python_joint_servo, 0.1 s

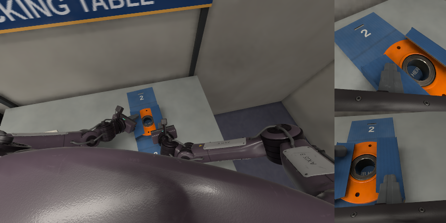R joints 48 13 -121 90 29 -57 -106, 395 106 71, 68 35 -64, 46 -89 1, 0. L joints 11 67 -75 104 21 -16 -122, 421 245 64, 72 -27 -64, -35 -94 1, 0. Torso joints 899. Base. Head 12 62. Camera 115 13 773, 46 9 -88, 20 -98 0
right.servo_j([0.846, 0.220, -2.117, 1.571, 0.503, -0.990, -1.855])
right.gripper.move(0.000)
left.servo_j([0.195, 1.161, -1.309, 1.809, 0.375, -0.275, -2.132])
left.gripper.move(0.000)
torso.move(0.899)
base.move(0.000, 0.000, 0.000)
head.move(0.201, 1.082)

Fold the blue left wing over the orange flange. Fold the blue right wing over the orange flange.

right.servo_j([0.834, 0.204, -2.114, 1.558, 0.497, -0.987, -1.851])
right.gripper.move(0.022)
left.servo_j([0.202, 1.152, -1.310, 1.792, 0.360, -0.259, -2.136])
